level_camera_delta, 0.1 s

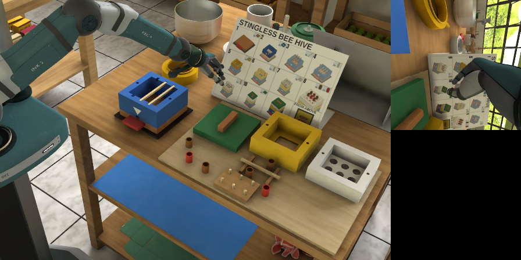R 124 916 1316, 65 75 -14, 21 0 98, 5, tips 15 32 125, 16 62 125, 6 43 74. Base. Camera 1053, 2 66 75, 100 -4 0

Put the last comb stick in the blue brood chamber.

R502501493500501500500t500500500i500500500m500500500 B500500500
